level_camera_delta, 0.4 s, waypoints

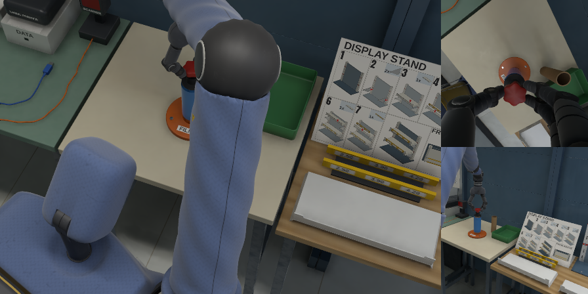R -41 1225 1016, 0 100 0, 83 0 55, 33, tips 0 -28 175, 15 26 176, -15 29 177. Camera 1445, 2 84 54, 100 -2 0

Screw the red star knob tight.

R501499499500599500485t500519494i500488497m500484496
